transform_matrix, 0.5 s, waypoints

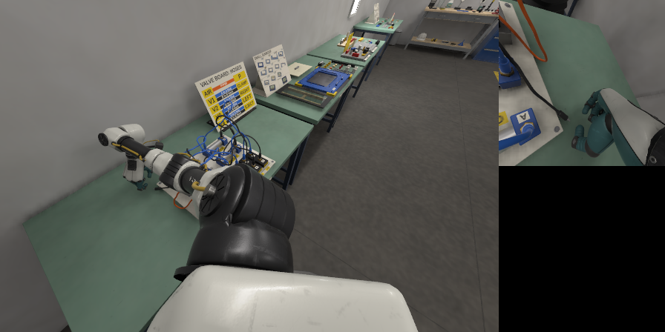R 484 -483 64, 8 -20 -98, 1 98 -20, 13, tips 17 27 106, 18 66 108, 6 43 74, -10 41 66, -22 39 59. Base. Head -85 49. Camera 0 -83 680, 6 -65 -76, -100 -9 0
matrix: -0.997 0.014 0.077 0.484 -0.001 0.981 -0.196 -0.483 -0.079 -0.195 -0.978 0.064; gripper: 0.013; thumb: 0.017 0.027 0.106; index: 0.018 0.066 0.108; middle: 0.006 0.043 0.074; ring: -0.010 0.041 0.066; little: -0.022 0.039 0.059
base: 0.000 0.000 0.000
head: -1.482 0.853

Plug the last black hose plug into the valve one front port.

matrix: -0.997 0.013 0.079 0.485 -0.003 0.979 -0.203 -0.483 -0.080 -0.202 -0.976 0.051; ring: -0.010 0.041 0.065; little: -0.021 0.040 0.059
